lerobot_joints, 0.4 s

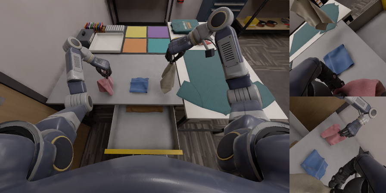R joints 37 69 -49 83 84 -93 -59, 539 -147 1063, 26 0 -97, 0 100 0, 0, tips 14 38 125, 25 49 125, 9 52 126, -10 43 56, -22 42 51. L joints 22 55 -8 51 45 -111 -93, 560 258 914, 0 0 -100, 0 100 0, 0, tips 17 -34 125, 26 -47 125, 5 -47 125, -11 -42 56, -22 -42 51. Torso joints 592. Base. Head 0 60. Camera 102 0 1436, 50 0 -87, 0 -100 0
{"right_j1.pos": 37.4, "right_j2.pos": 68.9, "right_j3.pos": -49.2, "right_j4.pos": 82.9, "right_j5.pos": 84.4, "right_j6.pos": -92.6, "right_j7.pos": -58.7, "right_grip.pos": 0, "right_thumb_x.pos": 14.1, "right_thumb_y.pos": 38.0, "right_thumb_z.pos": 125.3, "right_index_x.pos": 24.8, "right_index_y.pos": 49.4, "right_index_z.pos": 125.2, "right_middle_x.pos": 9.0, "right_middle_y.pos": 52.4, "right_middle_z.pos": 125.6, "right_ring_x.pos": -9.8, "right_ring_y.pos": 43.1, "right_ring_z.pos": 55.7, "right_little_x.pos": -21.9, "right_little_y.pos": 41.8, "right_little_z.pos": 50.6, "left_j1.pos": 21.5, "left_j2.pos": 55.1, "left_j3.pos": -7.9, "left_j4.pos": 50.8, "left_j5.pos": 45.1, "left_j6.pos": -111.5, "left_j7.pos": -92.9, "left_grip.pos": 0, "left_thumb_x.pos": 16.6, "left_thumb_y.pos": -34.3, "left_thumb_z.pos": 124.7, "left_index_x.pos": 25.9, "left_index_y.pos": -46.6, "left_index_z.pos": 124.5, "left_middle_x.pos": 5.5, "left_middle_y.pos": -46.7, "left_middle_z.pos": 124.5, "left_ring_x.pos": -10.5, "left_ring_y.pos": -42.4, "left_ring_z.pos": 56.0, "left_little_x.pos": -22.0, "left_little_y.pos": -41.7, "left_little_z.pos": 50.7, "t1.pos": 591.6, "forward.pos": 0.0, "left.pos": 0.0, "turn_left.pos": 0.0, "pan.pos": 0.1, "tilt.pos": 60.0}

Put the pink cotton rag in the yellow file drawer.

{"right_j1.pos": 37.4, "right_j2.pos": 68.9, "right_j3.pos": -49.3, "right_j4.pos": 83.0, "right_j5.pos": 84.4, "right_j6.pos": -92.6, "right_j7.pos": -58.7, "right_grip.pos": 0, "right_thumb_x.pos": 18.0, "right_thumb_y.pos": 67.5, "right_thumb_z.pos": 112.5, "right_index_x.pos": 20.2, "right_index_y.pos": 37.6, "right_index_z.pos": 119.8, "right_middle_x.pos": 5.4, "right_middle_y.pos": 39.7, "right_middle_z.pos": 118.6, "right_ring_x.pos": -9.9, "right_ring_y.pos": 43.4, "right_ring_z.pos": 55.6, "right_little_x.pos": -21.6, "right_little_y.pos": 41.8, "right_little_z.pos": 50.5, "left_j1.pos": 24.9, "left_j2.pos": 48.2, "left_j3.pos": -11.7, "left_j4.pos": 64.8, "left_j5.pos": 49.6, "left_j6.pos": -115.3, "left_j7.pos": -86.5, "left_grip.pos": 0, "left_thumb_x.pos": 18.4, "left_thumb_y.pos": -63.1, "left_thumb_z.pos": 112.7, "left_index_x.pos": 19.8, "left_index_y.pos": -35.5, "left_index_z.pos": 119.4, "left_middle_x.pos": 4.6, "left_middle_y.pos": -37.1, "left_middle_z.pos": 118.0, "left_ring_x.pos": -10.7, "left_ring_y.pos": -42.7, "left_ring_z.pos": 55.8, "left_little_x.pos": -21.6, "left_little_y.pos": -41.7, "left_little_z.pos": 50.6, "t1.pos": 592.1, "forward.pos": 0.0, "left.pos": 0.0, "turn_left.pos": 0.0, "pan.pos": 0.2, "tilt.pos": 60.0}
